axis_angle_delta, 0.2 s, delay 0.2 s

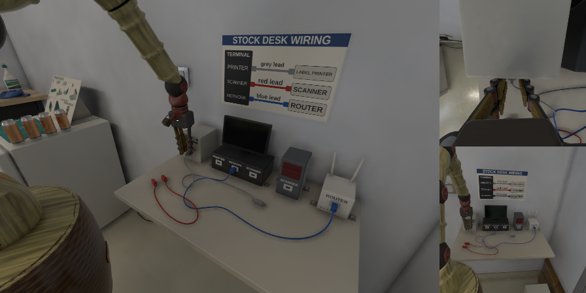R 553 250 70, 8 3 -100, 53 -85 1, 25. Base. Camera 312 -476 483, 43 77 -47, 87 -49 1

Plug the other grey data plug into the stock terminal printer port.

position: 0.6 -6.8 3.3; rotation: 0.25 -0.16 -0.95 16.2
base: 0.0 0.0 0.0
